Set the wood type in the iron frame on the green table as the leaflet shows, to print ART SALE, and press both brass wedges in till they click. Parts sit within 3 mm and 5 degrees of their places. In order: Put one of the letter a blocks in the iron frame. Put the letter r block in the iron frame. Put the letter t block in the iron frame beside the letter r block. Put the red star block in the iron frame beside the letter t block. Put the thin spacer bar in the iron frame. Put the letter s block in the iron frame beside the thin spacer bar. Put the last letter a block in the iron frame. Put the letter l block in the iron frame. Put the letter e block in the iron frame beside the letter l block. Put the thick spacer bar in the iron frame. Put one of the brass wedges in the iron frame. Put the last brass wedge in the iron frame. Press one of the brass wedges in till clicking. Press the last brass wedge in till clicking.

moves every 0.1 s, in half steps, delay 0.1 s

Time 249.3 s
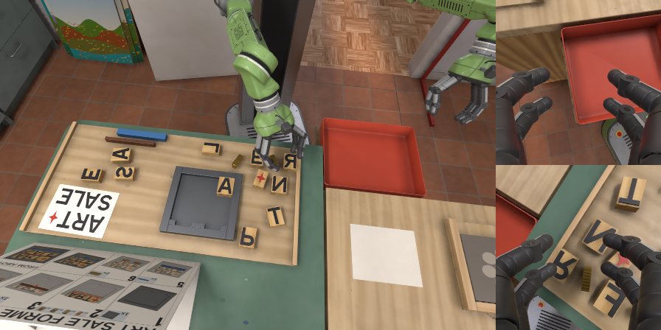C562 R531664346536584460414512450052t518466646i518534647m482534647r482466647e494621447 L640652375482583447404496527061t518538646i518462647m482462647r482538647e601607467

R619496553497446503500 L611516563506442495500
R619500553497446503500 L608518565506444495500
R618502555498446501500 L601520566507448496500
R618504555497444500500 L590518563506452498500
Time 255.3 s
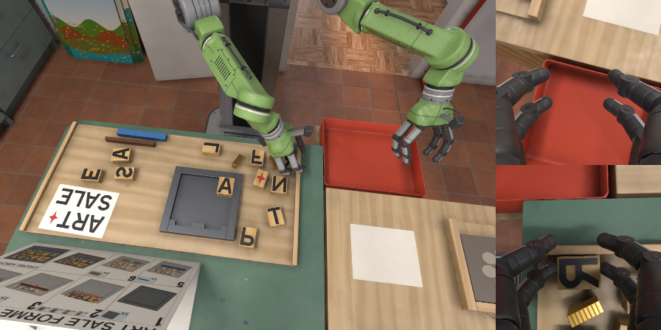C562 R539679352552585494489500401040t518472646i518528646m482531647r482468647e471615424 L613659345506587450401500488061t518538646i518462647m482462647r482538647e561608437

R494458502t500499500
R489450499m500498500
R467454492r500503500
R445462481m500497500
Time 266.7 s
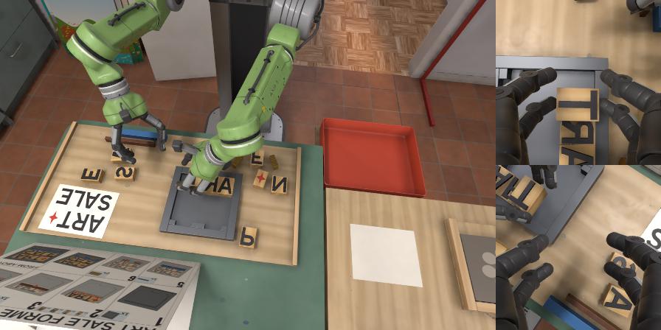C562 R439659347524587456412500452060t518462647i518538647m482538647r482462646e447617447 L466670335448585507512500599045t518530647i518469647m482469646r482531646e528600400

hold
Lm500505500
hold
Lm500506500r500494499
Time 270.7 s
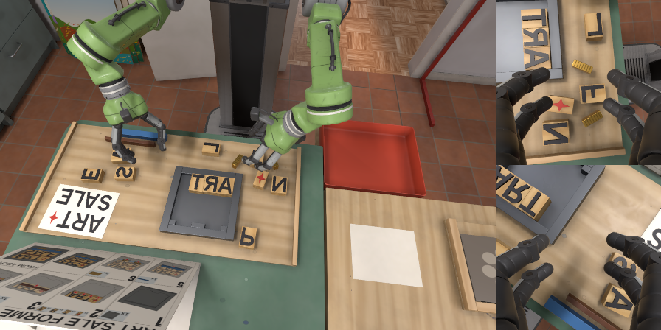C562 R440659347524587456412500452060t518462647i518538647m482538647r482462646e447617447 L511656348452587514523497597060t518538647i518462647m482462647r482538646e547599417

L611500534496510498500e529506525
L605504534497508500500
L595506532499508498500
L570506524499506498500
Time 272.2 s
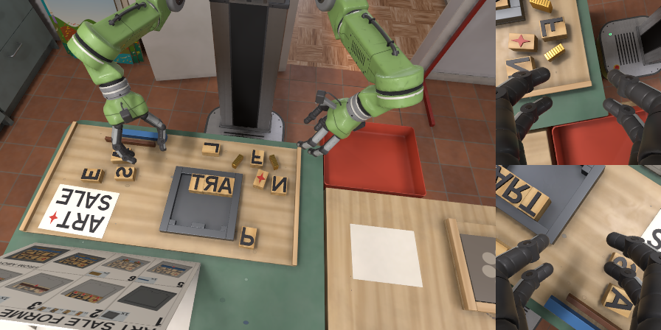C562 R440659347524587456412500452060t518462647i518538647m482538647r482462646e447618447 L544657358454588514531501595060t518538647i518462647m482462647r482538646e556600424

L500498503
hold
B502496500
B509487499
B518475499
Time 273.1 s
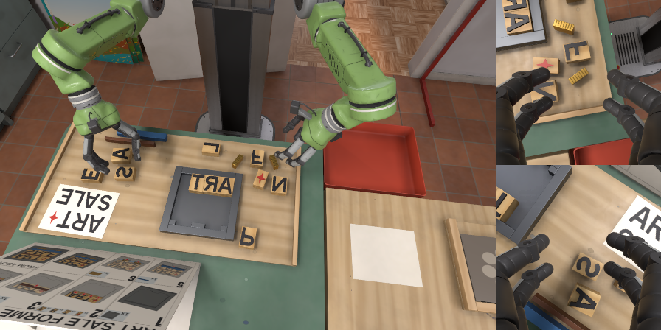C562 R422659338523587456412500452060t518462647i518538647m482538647r482462646e432618439 L527657349454588514531501595060t518538647i518462647m482462647r482538646e541600416

B527464499
B519475499
B509488499
hold
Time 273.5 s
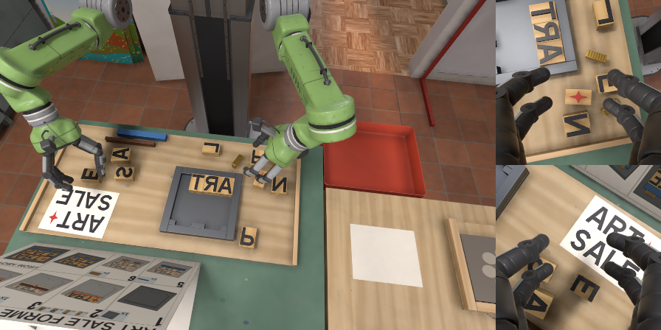C562 R405660328524587456412501453060t518462647i518538647m482538647r482462646e415618430 L510657339455588515532500595060t518538647i518462647m482462647r482538646e524600407

hold
hold
hold
hold
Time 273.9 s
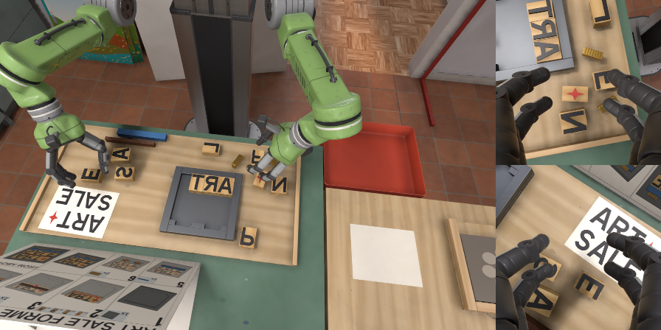C562 R408658330523587456412499453060t518462647i518538647m482538647r482462646e415618430 L512657341454588515532501595060t518538647i518462647m482462647r482538646e523600406

hold
hold
hold
hold
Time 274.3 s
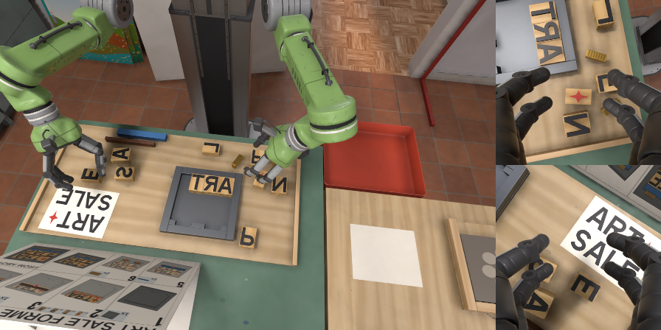C562 R406659329524587456412500453060t518462647i518538647m482538647r482462646e415618429 L511657339455588515532500595060t518538647i518462647m482462647r482538646e523600406

hold
R501502502 L501504502
R499516498e500516497 L497516500e500516497
R497534500e499534498 L497532500e500534497
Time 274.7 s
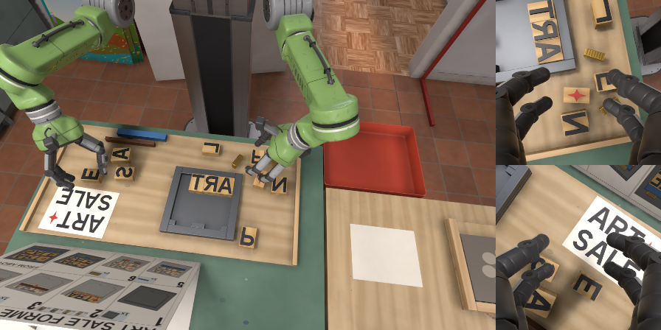C562 R407659329523587456412500453060t518462647i518538647m482538647r482462646e415618430 L512658340454588515532501595060t518538647i518462647m482462647r482538646e523600406

R498546501e500546500 L498544501e500546500
R500544503e500546500 L501544502e500544500
R501536504e499542498 L501536504e500540500
R501520504e499526498 L500518503
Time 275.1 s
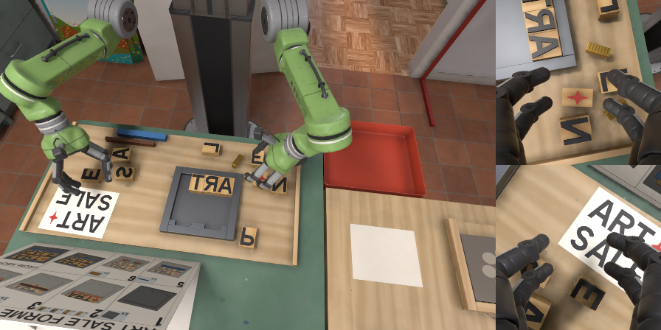C562 R407669329523587456412500453060t518462647i518538647m482538647r482462646e415626429 L511667340454588515532501595060t518538647i518462647m482462647r482538646e523608406

hold
hold
hold
hold
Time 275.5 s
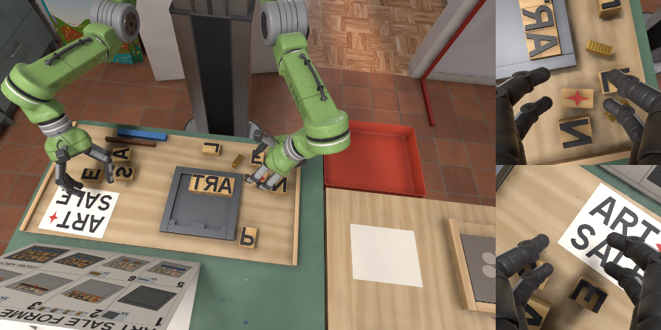C562 R407670329523587456412500453060t518462647i518538647m482538647r482462646e415629430 L511668340454588515532501595060t518538647i518462647m482462647r482538646e523611406

L501514502
L503526500500502500500
L503532500
L503532500500502500500
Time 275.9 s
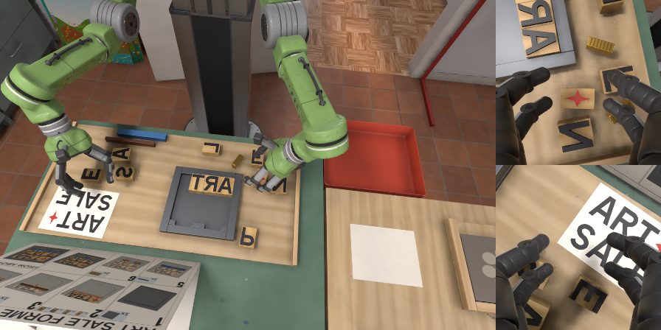C562 R407670329523587456412500453060t518462647i518538647m482538647r482462646e415629430 L511672339454588515533500595060t518538647i518462647m482462647r482538646e523612405

L503532500
L501530502
L500524503499500498500
L500514503
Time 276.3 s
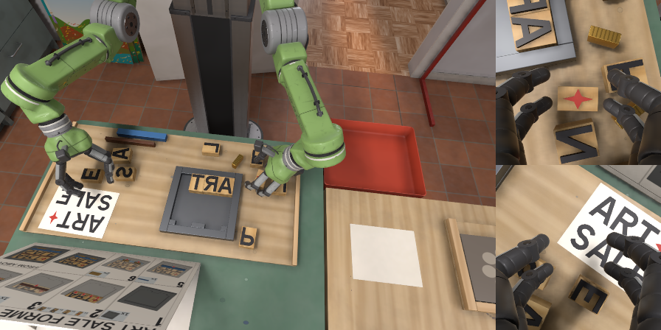C562 R407670329523587456412500453060t518462647i518538647m482538647r482462646e415629430 L512678339454587516533500594060t518538647i518462647m482462647r482538646e524615404

L500506503
L498502501500500500500
hold
L501498502
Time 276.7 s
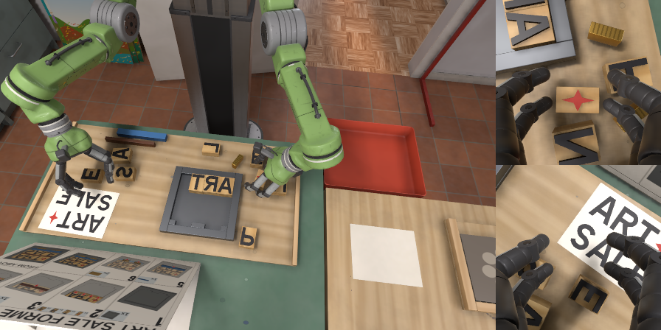C562 R407670329523587456412500453060t518462647i518538647m482538647r482462646e415629430 L512680339455588516534500594060t518538647i518462647m482462647r482538646e524616404

Lt500497500i500503500m500503500r500497500
Lt500495500i500505500m500505500r500495500
Lt500495500i500505500m500505500
Lt500495500i500505500m500505500r500495500
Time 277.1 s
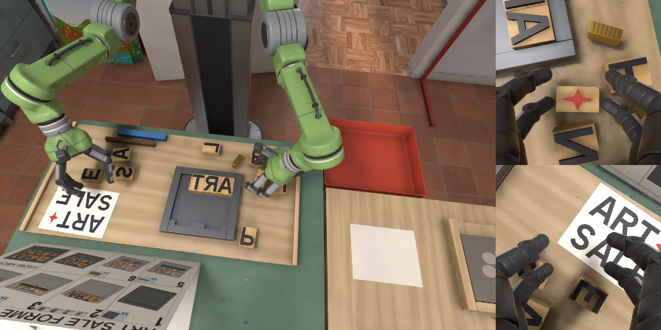C562 R407670329523587456412500453060t518462647i518538647m482538647r482462646e415629430 L512680339455588516534500594052t518534647i518466647m482466647r482534646e524616404

Lt500499500i500501500m500501500r500499500
Lt500494499i500508499m500508499r500492499
Lt500488497i500517496m500518496r500483496
Lt500482495i500526492m500527492r500474492
R501498502 Lt500503501i500496501m500501500r500499500
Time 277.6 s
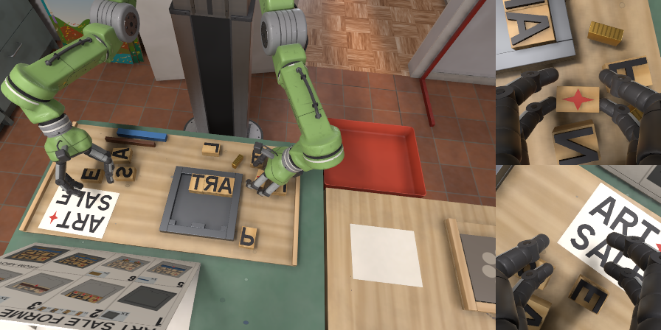C562 R407670329523587456412500453060t518462647i518538647m482538647r482462646e415629430 L512680339455588516534500594036t518526645i518475645m482469647r482531646e524616404

R504492502507506505500 Lm500501500r500499501
R505486503516514507500
R512476511529526512500 Lt500504501
R519474526536538514500 L498496501m500503500r500496500
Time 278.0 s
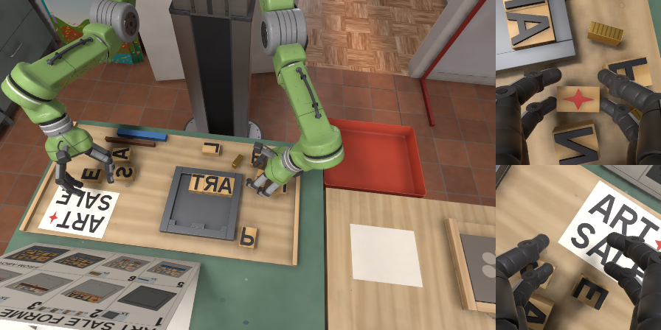C562 R407669329519589460410500457060t518462647i518538647m482538647r482462646e415628428 L512680339455588516534500594040t518528646i518473646m482468647r482532647e524616404

R524480559526546509500 L500486503
R527494593510550502500 L500474503m500504500
R527510624487548498500 L497460503r500496499
R527520640469542498500 L493452504m500505499r500495499
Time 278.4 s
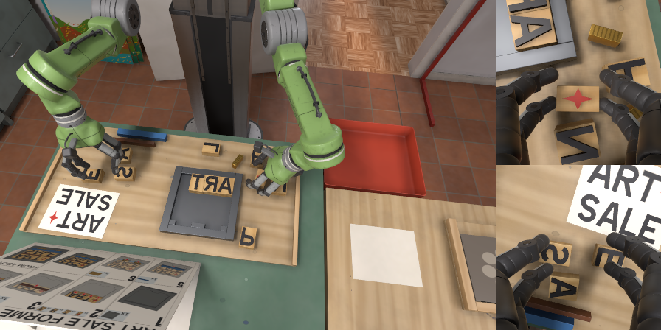C562 R412666343502596471400500490060t518462647i518538647m482538647r482462646e419625441 L512677339455588516533500594043t518530647i518471646m482468647r482531647e523614405

R520520625466532500500 L471454503500496500500
R514516590472522501500 L443462498500492500500m500506499r500495499
R507510549483512501500 L411470492500490500500
R503506519e496506535 L386476487500486500500m500506499r500494499e485494505
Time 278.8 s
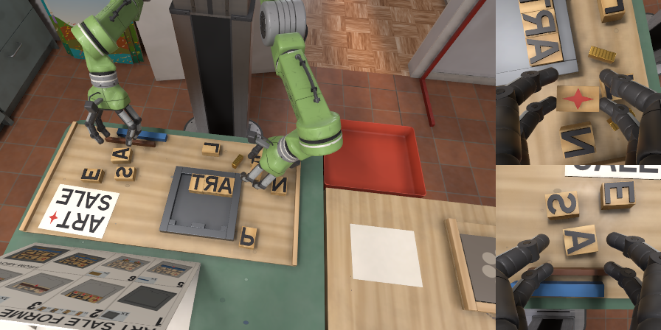C562 R415669364495588453401500510060t518462647i518538647m482538647r482462646e420625469 L506669340455588514531500595043t518530647i518471646m482469647r482531647e522611406

L372486488501484502500r500494498
L367498489501484502500m500507498
L374510491498484501500r500493498
L384520494498484501500
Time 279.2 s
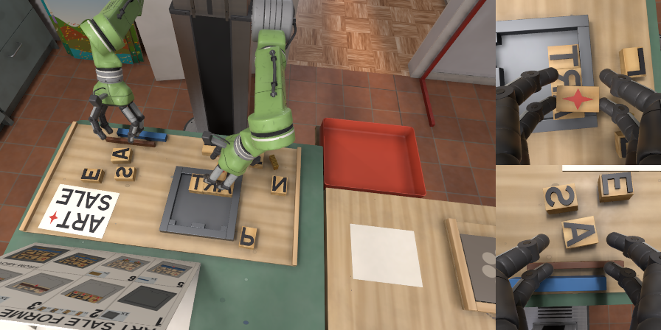C562 R416670365494587451401500512060t518462647i518538647m482538647r482462646e419625473 L481666337454588511521499598043t518530647i518471646m482469647r482531647e516611407

L408520497498488501500m500507499
L439516497498492501500
L470510499m500508499r500492499
hold
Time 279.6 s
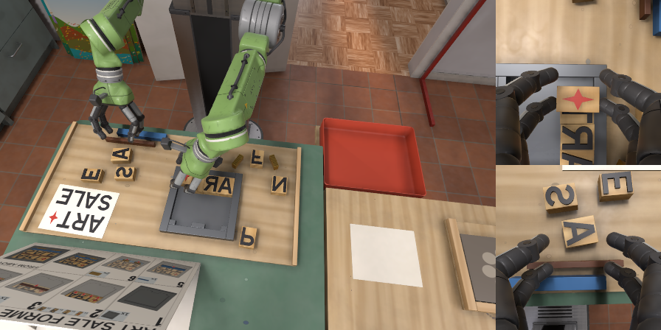C562 R416670366494587451401500512060t518462647i518538647m482538647r482462646e419625473 L462670335453588507513499599043t518530647i518471646m482469647r482531646e510613406

hold
Lr500491499
Lm500509498
hold
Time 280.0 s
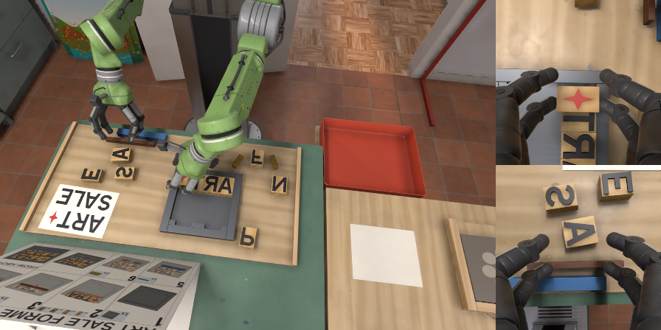C562 R416670366494587451401500512060t518462647i518538647m482538647r482462646e419625473 L460670335453588506512500599043t518530647i518471646m482469647r482531647e510613406

Lr500491498
R501498504
Lm500510498r500490498
hold
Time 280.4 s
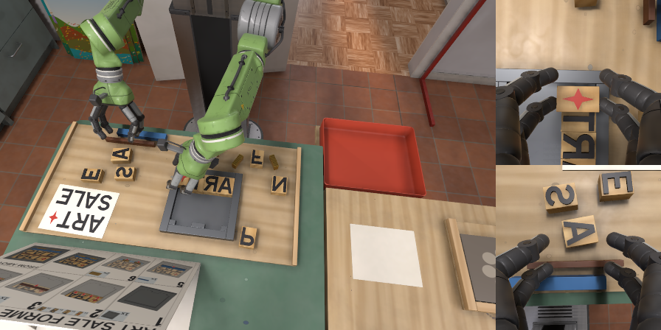C562 R416670366494587451401500512060t518462647i518538647m482538647r482462646e419625473 L460670335453588506512500599043t518530647i518471646m482469647r482531647e510613406

hold
L494508502497500484500
L487518503496500467500
L481520503495500457500m500511498r500489497
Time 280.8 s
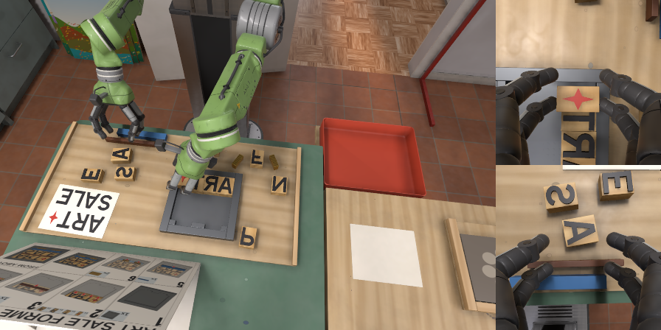C562 R416670366494587451401500512060t518462647i518538647m482538647r482462646e419625474 L460672335459591505512500599043t518530647i518471646m482469647r482531647e509613406

L483518501495500457500
L490514501497500471500
L497512503
L497506503502498499500m500512498
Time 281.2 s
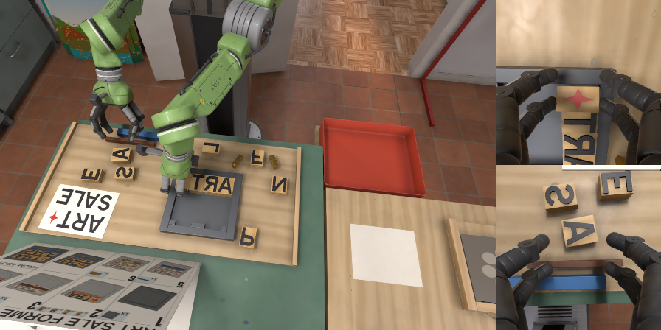C562 R415670366494587451401500512060t518462647i518538647m482538647r482462646e419625474 L458676335482598503512499599043t518530647i518471646m482469647r482530646e503611403

L495502504r500489498
L496500501503500503500
L500500500505500509500m500513497r500488498
L506502498510498521500
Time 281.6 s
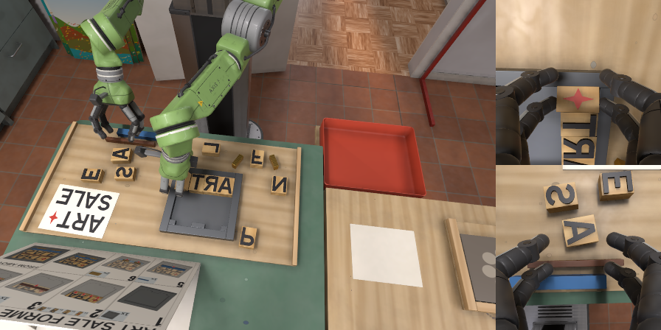C562 R416670366494587451401500512060t518462647i518538647m482538647r482462646e419625474 L457676335481598504512498599043t518530647i518471646m482469647r482531647e502611402

L513504497513498531500
L516506497518498537500
L516506497521498540500r500487497
L511504501513498531500
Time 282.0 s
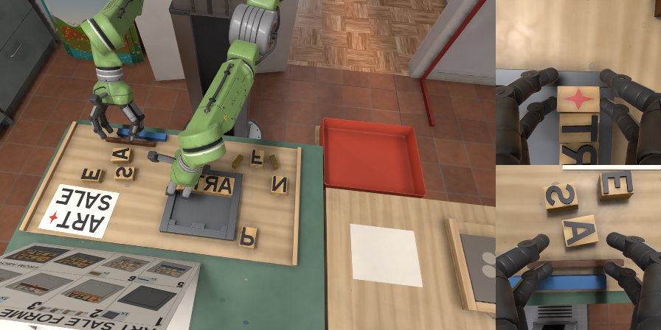C562 R416670366494587451401500512060t518462647i518538647m482538647r482462646e419625474 L459677335461591514512489599043t518530647i518471646m482470647r482531647e506612399

L507500505506498519500
L504500507m500513497r500486497
hold
Le501512504
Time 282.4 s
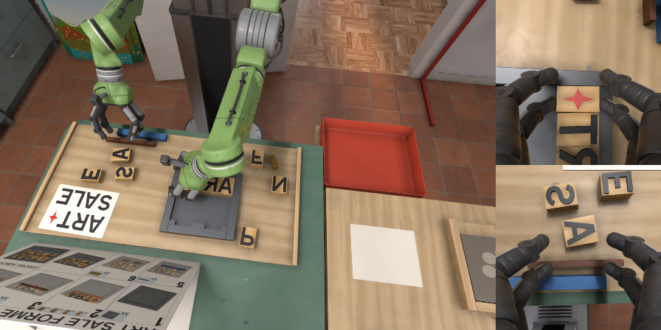C562 R416670366494587451401500512060t518462647i518538647m482538647r482462646e419625474 L460677335450585518512486598043t518530647i518471646m482469647r482531647e509613398

Lr500486497
Lm500514497
Lt500503500i500497500m500511497r500489497
Lt500508500i500491500m500505498r500495498
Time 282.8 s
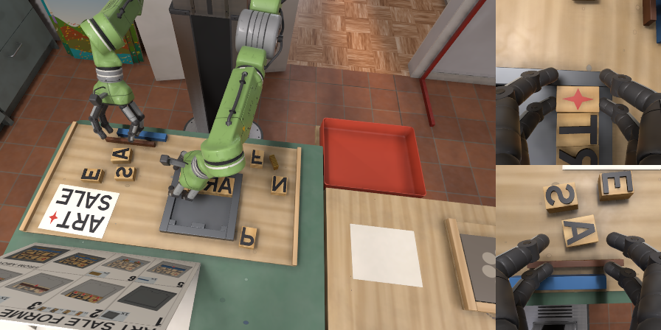C562 R416670366494587451401500512060t518462647i518538647m482538647r482462646e419625474 L460678335450585518512486598043t518530647i518471646m482469647r482530647e509613398

Lt500508500m500503498r500497498
Lm500503499r500498499
Lm500502499r500499499
Lm500501500r500501500
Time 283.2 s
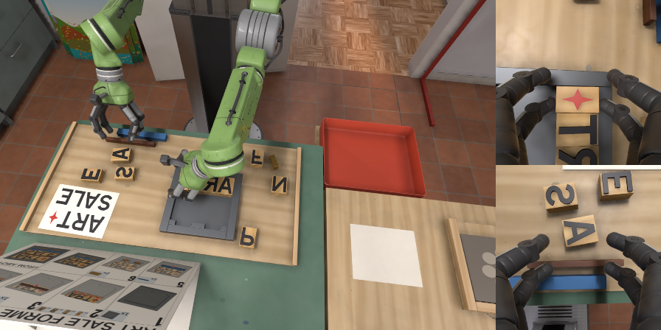C562 R416670366494587451401500512060t518462647i518538647m482538647r482462646e419625474 L460678335450585518512486598060t518538647i518462646m482468646r482531646e509613398

Lm500499500r500502500
Lm500499500r500503500
Lm500498500r500504500
Lm500496501r500504501
L501496502m500496501r500504501
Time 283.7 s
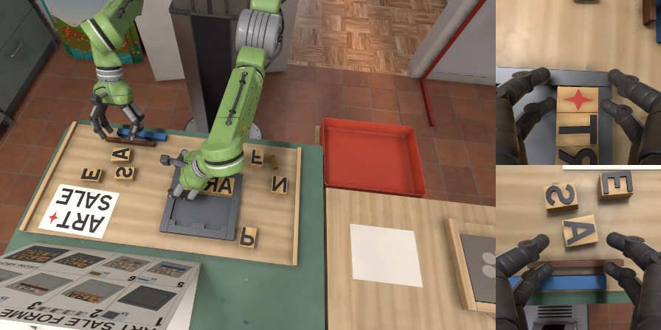C562 R416670366494587451401500512060t518462647i518538647m482538647r482462646e419625474 L460678335450585518512486598060t518538647i518462646m482466646r482535646e509613398

L501488502m500496501
L501478502m500498500
L504466502500498500500
L513460500500494500500
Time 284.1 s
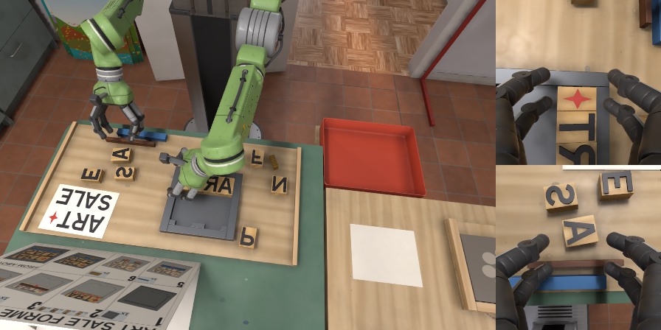C562 R416670366494587451401500512060t518462647i518538647m482538647r482462646e419625474 L460674335450585518512486598060t518538647i518462646m482462647r482538647e509612399

Re500498500 L538462492498484501500e516498515
L563468481498472501500
L594472472497460500500
L619470467496450498500
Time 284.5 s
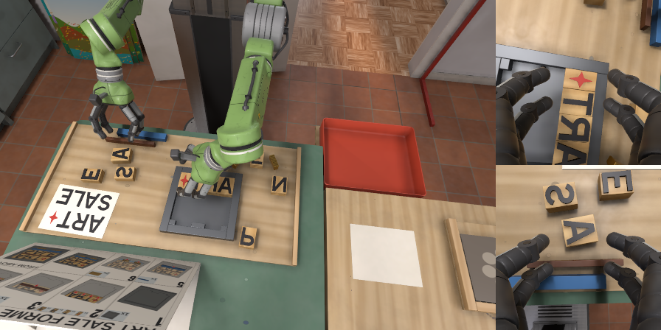C562 R416670366494587451401500512060t518462647i518538647m482538647r482462646e419625474 L469667332448585509498488599060t518538647i518462646m482462647r482538647e512611402

L632470467496444498500
L632472469496444498500
L631476472497442497500
L630478476497442497500
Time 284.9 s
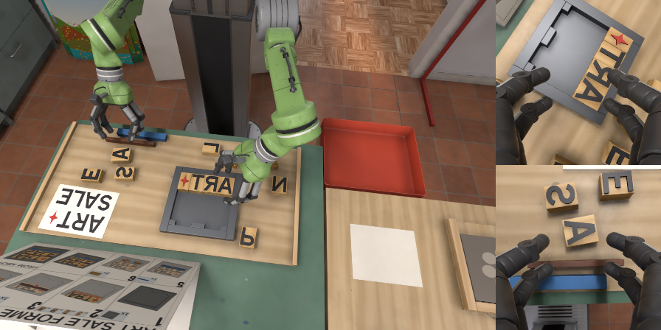C562 R416670366494587451401500512060t518462647i518538647m482538647r482462646e419625474 L496662324449585487460490591060t518538647i518462646m482462647r482538647e519611409

L630482483496442495500
L630486489498442494500
L632488495498442494500
L632492501498442494500
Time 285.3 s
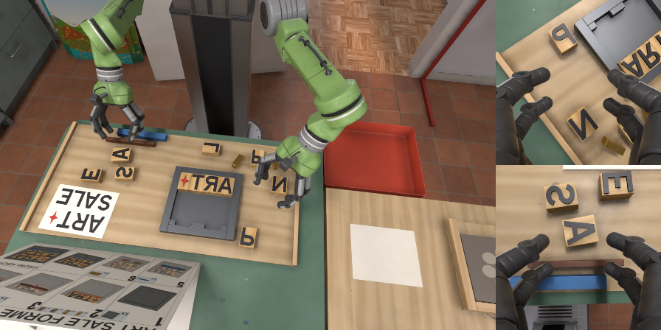C562 R416670366494587451401500512060t518462647i518538647m482538647r482462646e419625474 L523658320461586466426493567060t518538647i518462646m482462647r482538647e523610414

L631496509498442494500
L631498512498442494500
L631504517500442494500
L629506522500442494500
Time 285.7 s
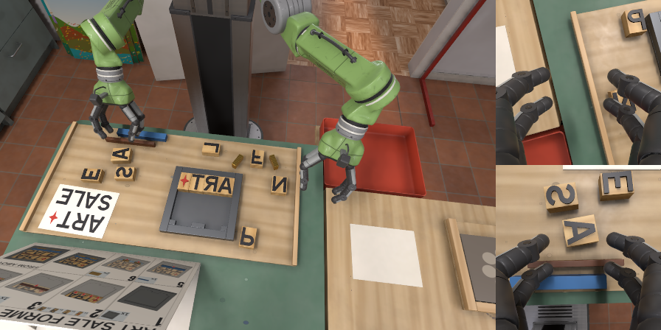C562 R416670366494587451401500512060t518462647i518538647m482538647r482462646e419625474 L550657321479586453406495533060t518538647i518462646m482462647r482538647e525610418

R500500500 L623506524499444493500
L610506524499450493500
L581506518500464494500
L550504513502476496500
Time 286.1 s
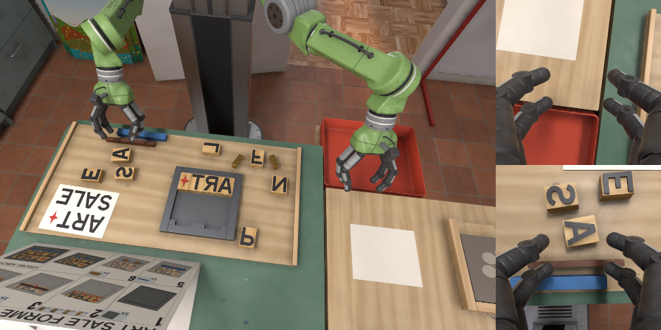C562 R416670366494587451401500512060t518462647i518538647m482538647r482462646e419625473 L575659326500586449400498497060t518538647i518462646m482462647r482538647e528611419

L524502506
hold
L500498500
hold
Ri500501500m500501500
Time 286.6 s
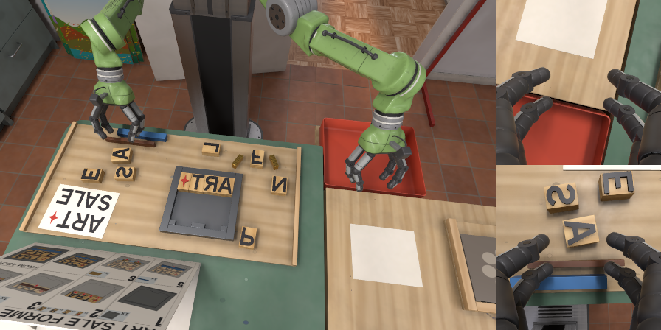C562 R416670366494587451401500512060t518462647i518538647m482538647r482462646e419625473 L580659327505587450401500490060t518538647i518462646m482462647r482538647e529611418

Rt500490501i500510501m500510501r500490501
Rt500467499i500532499m500532499r500468499
Rt500450489i500551490m500551490r500452491
Rt500451480i500551482m500551482r500451483
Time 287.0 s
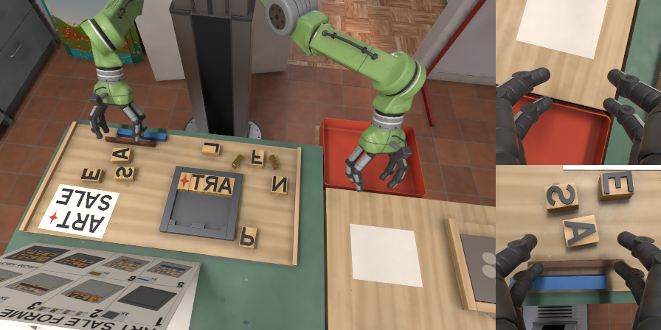C562 R416670366494587451401500512103t518439648i518558648m482558648r482441648e419625473 L580659327505587450401500490060t518538647i518462646m482462647r482538647e529611418

Rt500470482i500534482m500534482r500465482
Rt500489491
Rt500492493
hold
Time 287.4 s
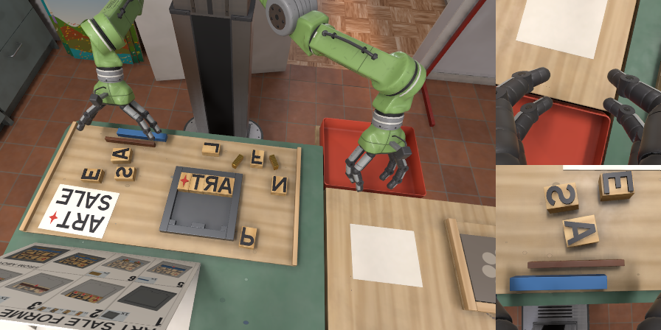C562 R416670366494587451401500512126t518403632i518601629m482601630r482399629e419625473 L580659327505587450401500490060t518538647i518462646m482462647r482538647e529611418

hold
R500512500t500502501i500497502m500497502r500503502
R503526497t500508507i500490506m500490506r500510506
R505532496t500512510i500487508m500487508r500513508
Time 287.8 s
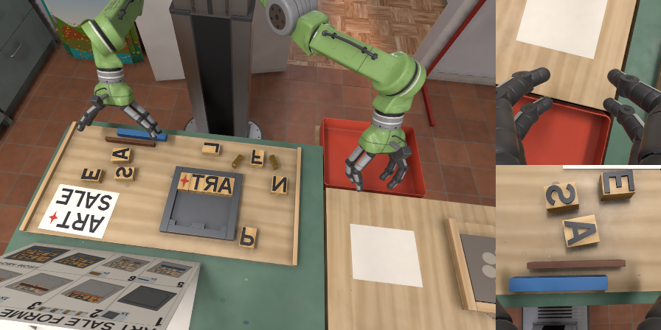C562 R416671366494587451401500512126t518401628i518599631m482599631r482400630e419625473 L580659327505587450401500490060t518538647i518462646m482462647r482538647e529611418

R505532496497500500500t500502501i500498501m500498501r500502501 L498500501500498500500
R502532499t500504503i500493504m500493504r500507504
R501532502t500504503i500496502m500497502r500503502
R498524501500498500500t500504503i500496503m500496503
